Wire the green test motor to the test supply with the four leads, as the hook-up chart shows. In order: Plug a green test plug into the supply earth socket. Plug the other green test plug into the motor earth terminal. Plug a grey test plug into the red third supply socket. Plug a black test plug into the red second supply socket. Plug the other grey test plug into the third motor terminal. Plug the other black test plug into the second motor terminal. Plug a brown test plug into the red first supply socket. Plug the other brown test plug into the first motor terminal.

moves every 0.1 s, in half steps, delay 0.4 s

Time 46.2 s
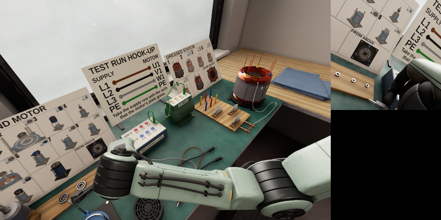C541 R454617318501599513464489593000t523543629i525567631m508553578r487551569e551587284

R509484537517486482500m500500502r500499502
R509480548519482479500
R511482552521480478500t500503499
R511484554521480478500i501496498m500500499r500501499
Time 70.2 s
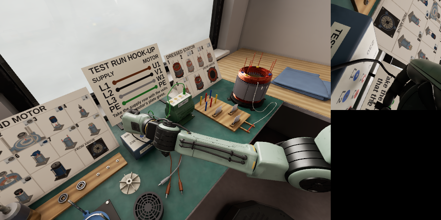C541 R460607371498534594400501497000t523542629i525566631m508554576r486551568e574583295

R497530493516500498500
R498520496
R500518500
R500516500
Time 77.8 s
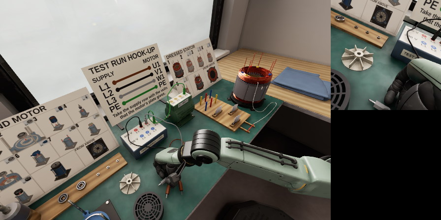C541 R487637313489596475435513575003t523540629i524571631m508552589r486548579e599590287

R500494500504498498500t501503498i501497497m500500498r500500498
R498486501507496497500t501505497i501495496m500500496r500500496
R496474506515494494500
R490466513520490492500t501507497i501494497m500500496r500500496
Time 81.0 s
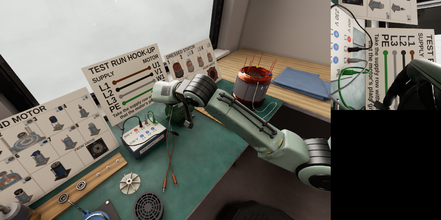C541 R494592381513566574404491525000t522542629i525566631m508554576r486552567e586587297

R525506544528486489500
R512504523518492492500
hold
hold
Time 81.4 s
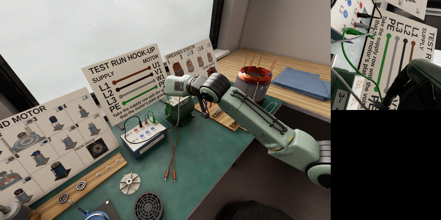C541 R504590397508547588401496511000t522542629i525566631m508554576r486552567e594589296

hold
R498516496515500494500
R498530494528500489500
R497530493522500491500
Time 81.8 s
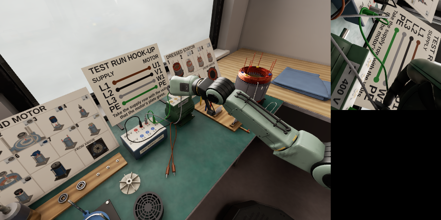C541 R507590404504534594400500504000t522542629i525566631m508554576r486552567e597589295

R498522494509500496500
R499518498
R501514502
R501508502
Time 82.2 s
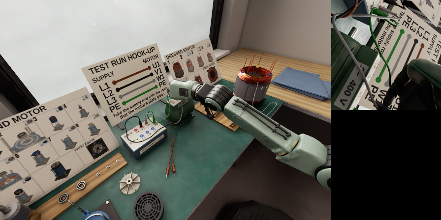C541 R507593403506524597400504505000t522542629i525566631m508554576r486552567e599590293

hold
R500504500
hold
R502506499t501508496i501492496r500499501
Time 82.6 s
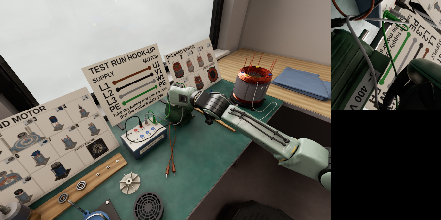C541 R507596403506520598400505505000t522542629i525566631m508554576r486552567e599590292

R502512499500504500500t502515492i503486492m500500502r500499502
R501520502500512500500t503522487i504480486m500500501
R501524502499522498500i505479486
R501522502499528498500t504523487m500500499r500500499
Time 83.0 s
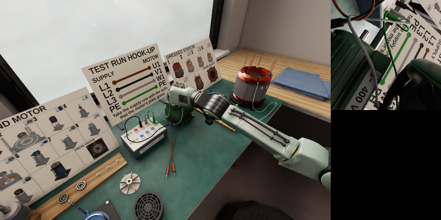C541 R507597403506520598400505505000t522542629i525566631m508554576r486552567e599590292

R501524502497534499500
R501528502497536499500
R499524503499538498500
R501524502499538498500i505478485m500501499r500501500
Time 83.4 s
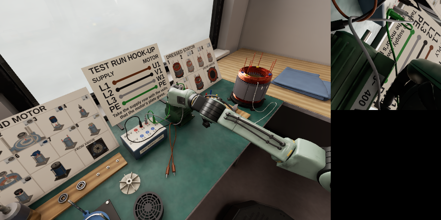C541 R507598403514519597401505514000t521543629i525566631m508554577r486551569e597589293

R501518502499526498500t506519489i504482489m500500501r500500501
R501510502497512497500t505508495i502494495m500499507r500498506
R501508502t504497499i500506499m500500509r500496509
Rt503494500i499510500m500499511r500497509
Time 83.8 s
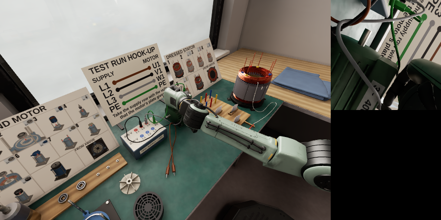C541 R507600403539519590408504539000t519543629i525566631m508553576r486551568e587587297

R501502502495500504500t503494500i498511501m500500507r500499507
R501492502488500512500t502495501i498508501
R503480501480502519500t502497500i499505500
R504464500475502523500t501498500i499502500
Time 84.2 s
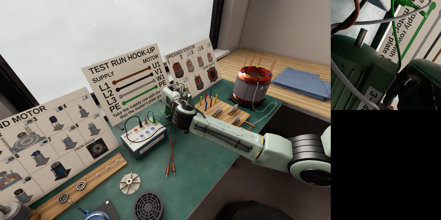C541 R507600403549520585413505549000t519542629i525566630m508553580r486550571e581586299

R502470499479500517500i500499500
R500488500t499501500i500497500
R500498500t499502500
Ri500498500
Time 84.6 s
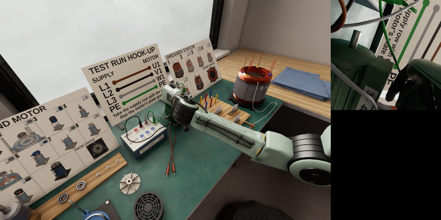C541 R508600403548528583413503549010t523536629i523578631m508553589r486548580e582586300

Rt500499500i500501500
R498498494502492495500t500498500
R495494487505478487500
R492494480506472482500
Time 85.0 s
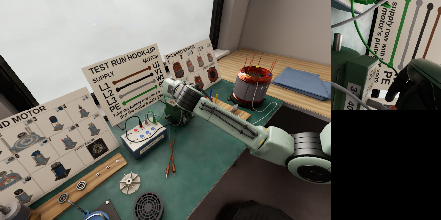C541 R508596403545543579413500549011t523535629i523577631m508553589r486548580e582585301

R493492477505470481500
R495492472505470481500
R495492467506472482500
R499494461506472482500
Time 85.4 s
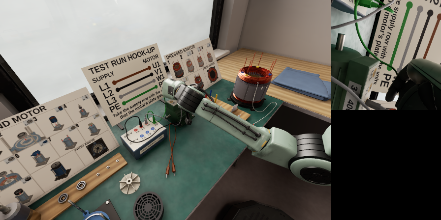C541 R507595402540539583409504542011t522535629i523578631m508553589r486548580e584586300

R507496458505470481500
R513500458505470481500
R518504460503472481500
R522508463503472481500
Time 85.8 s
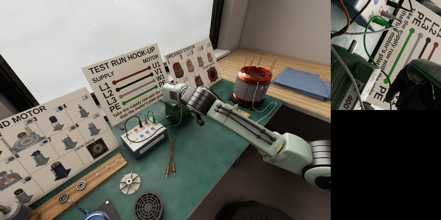C541 R505593396525530592404516521011t522535629i523578631m508553589r486548580e591588295

R525512466505472481500
R526518470505472481500
R527520471506472482500
R528522473506470482500
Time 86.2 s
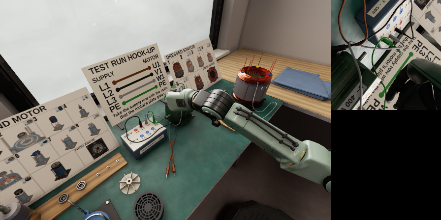C541 R507593386508524597405530500011t522535629i523578631m508553589r486548580e600590290

R529526477505472481500
R527530480505472481500
R525534483505470481500
R524534486505472481500
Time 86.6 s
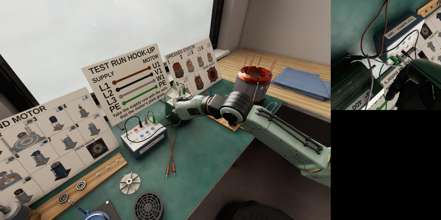C541 R511596379489520597412544481011t522535629i523578631m508553589r486548580e610590283

R523536486505472481500
R519536488505470481500
R516534491505472481500
R513530495505472481500
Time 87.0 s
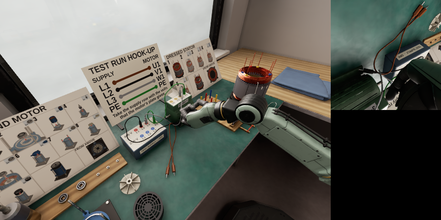C541 R517602374469519593426557464012t522535629i523578631m508553589r486548580e617590277

R511526495505472481500
R507516497504480488500
R502506499500492496500
hold
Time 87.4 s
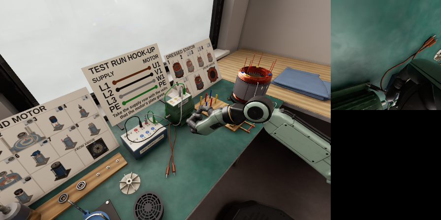C541 R520610371452521585445569452012t522535629i523578631m508553589r486548580e619589274

hold
R481518501488506507500i500501500
R462538503478512515500t500498500i500502500
R450548510475516517500
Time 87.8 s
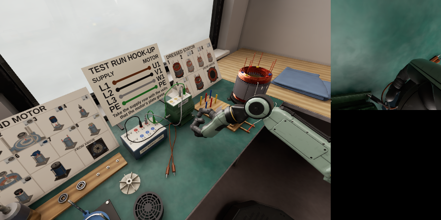C541 R522614370442524578459574447012t522535629i523578631m508553589r486548580e617590274

R443548515473516518500
R448540521473514520500
R459530526475512519500
R469518526482508514500
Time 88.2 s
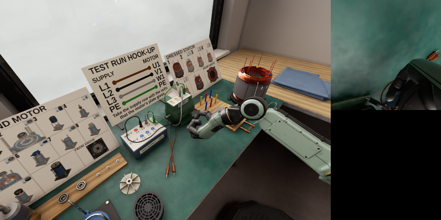C541 R517619370444527578453567443012t522534629i523579631m508553589r486548580e615590277

R479512524489506509500
R484508519492504506500
R488504513493502505500
R492502508
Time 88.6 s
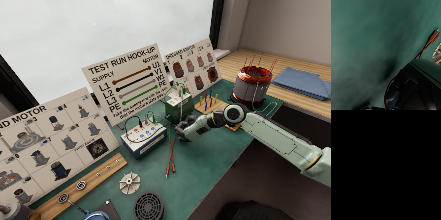C541 R506628374449536578438548438014t522533629i523580631m508553589r486548580e609591285

R499500503498502501500
R500500500
hold
R500500500
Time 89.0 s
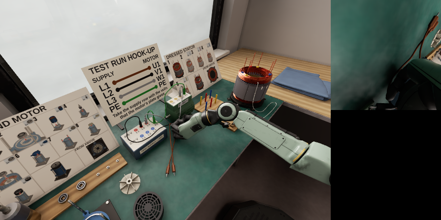C541 R502630379450538577433540437014t522533629i523580631m508553589r486548580e605590289

hold
Rt500503500i500496500
R499498498500498500500t500505500i500495500
R497498499i500495500
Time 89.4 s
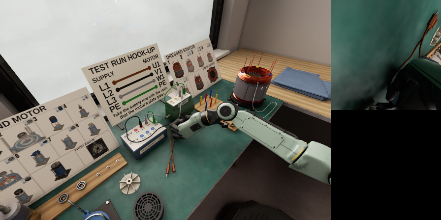C541 R502630379450539577433539437014t522533629i523580631m508553589r486548580e605590289

R498498501499502498500i501495500
Ri501495500
R499500498500500500500t500501500i501495500
R501498497501500502500t500502500i500495500
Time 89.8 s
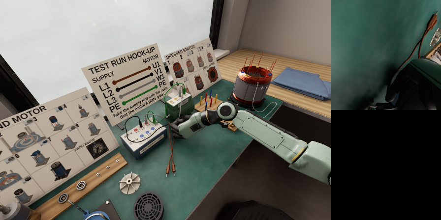C541 R502630379450539577433539437010t522535629i523577631m508553589r486548580e605590289

R503496497500504504500t500503500i500495500
R505492496500506504500t500504500i501495500
R508490492500506504500t500504500i501495500
R511488489500512506500t500504500i501495499
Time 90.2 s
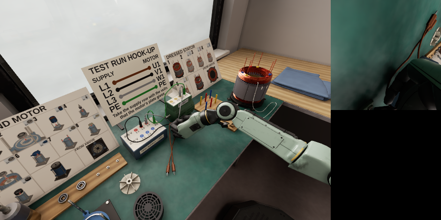C541 R502630379450539577433539437004t522539629i525570631m508553589r486548580e604590289

R514486486499520509500t500504500i500495499
R520478481498522512500t500505500i500496499
R526466479499524513500t500505500
R527454480499526513500t500505500
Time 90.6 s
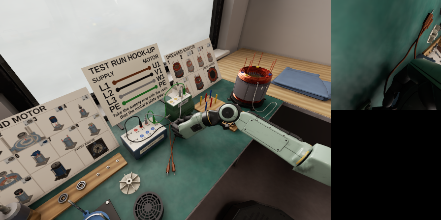C541 R503628377453538580428536440000t522543629i525564631m508553589r486548580e606590287

R522446485499524513500t500501499i500501500
R514454492498518512500t500502498i500499499r500501499
R506480498m500500498r500501498
R500496500501502502500t501503498i501498498m500500496r500500497
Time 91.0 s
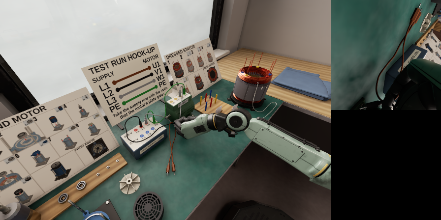C541 R509622374465535587416529454000t522546630i525561631m508553589r486548580e613590280

Rr500500496
Rm500500496
R498510501503496497500t500501499i499500499m500500498
R494528500503490492500t500495500i499507500m500499501r500500501
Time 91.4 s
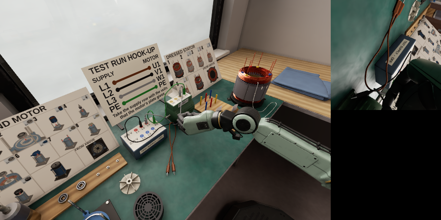C541 R512614372472534590410523463000t522547629i525562631m508553589r486549579e618590277

R487542505504486488500t500488501i498515501m500499504r500500504
R480550515504484488500t500486502i498516500m500499504
R476548521502484488500t500491501m500500503r500500503
R478538524504484488500t500497499i499503500m499501502
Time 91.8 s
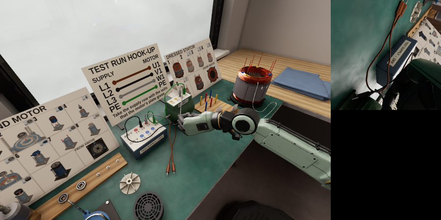C541 R511616372471533590411525462000t522547628i525563630m508553584r486549575e618590277

R479526524502486490500
R483516522500492494500m500500501
R486508519500494496500
R488506513500494496500
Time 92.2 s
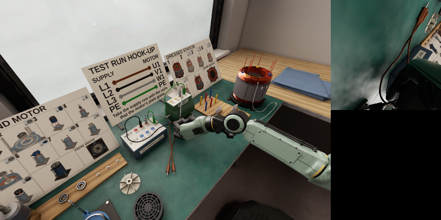C541 R506626375463534587419534452013t522534630i523579630m508552588r486549580e613590281

R493504509
R497502503
hold
hold
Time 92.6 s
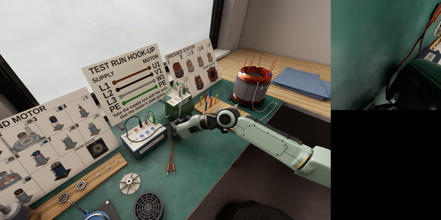C541 R502630380459535584424538447013t522534628i523579631m508552589r486549580e607590286

R499500503t500501501i500498500
R497502503t500504500i501495500
R497502503499500498500t500504500i501495500
R497500503498500496500i501495500
R497498503500500496500i500499499
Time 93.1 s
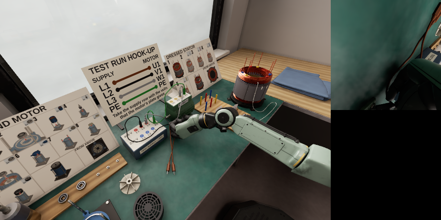C541 R502630381459535584425539447013t522534628i523579631m508552590r486549580e606590288

R496498502504500494500t499502500
R498496501508498492500
R498494501509496490500t499502500
R496492500508496488500t499503500
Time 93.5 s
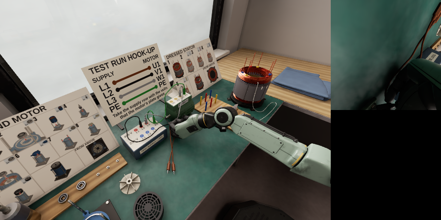C541 R501631381459536584425540446007t523538628i524574631m508552589r486549580e605590289

R496490500510496487500
R497488499512496487500t498502501
R497486497512496487500t497501501
R498486496509496490500t497501501
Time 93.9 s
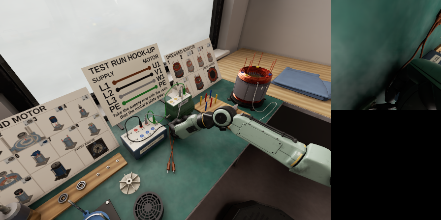C541 R501630381460535585429546447004t524540628i524575630m508552589r486549580e604590289

R498488496508498492500t497501501
Rt498502501
R498496501
Rt499502501
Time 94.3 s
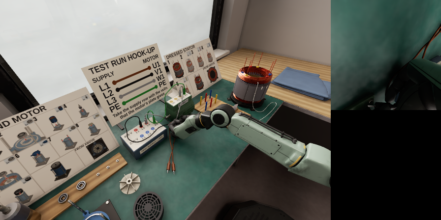C541 R501628380461532586435557450000t525544628i524575630m508552590r486549580e604590289

Rt499499500i500498500
Rt499501499i501496499m500500497r500500497
R500500500499502498500t499503498i501494498m500499496r500500496
R505498496500504500500
